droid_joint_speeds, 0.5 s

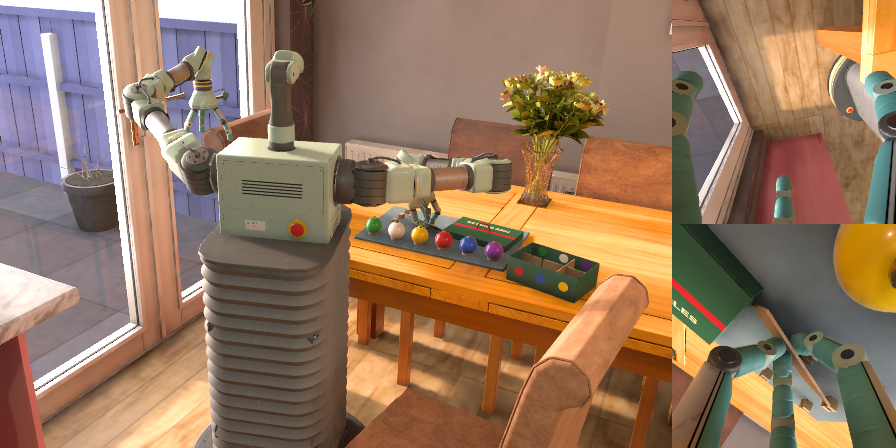R joints 85 61 -94 127 -162 113 129, 472 -350 825, 38 -30 -88, 21 95 -24, 2, tips 0 -7 146, 11 7 146, -7 2 146. L joints 119 51 -101 77 -124 133 -113, 520 392 1043, 0 0 -100, 0 -100 0, 142, tips 0 82 147, 71 -41 147, -71 -41 147. Torso joints 258. Base. Camera -1516 -424 1619, 91 17 -38, 19 -98 1

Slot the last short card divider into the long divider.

[0.09, 0.01, 0.04, -0.06, 0.08, 0.03, -0.11, 1.00, 0.000, -0.005, 0.003, 0.006, 0.002, 0.004, -0.008, 0.004, 0.005, 0.00, 0.00, 0.00, 0.00, 0.00, 0.00, 0.00, 0.00, 0.000, 0.000, 0.000, 0.000, 0.000, 0.000, 0.000, 0.000, 0.000, 0.000, 0.000, 0.000, 0.000]
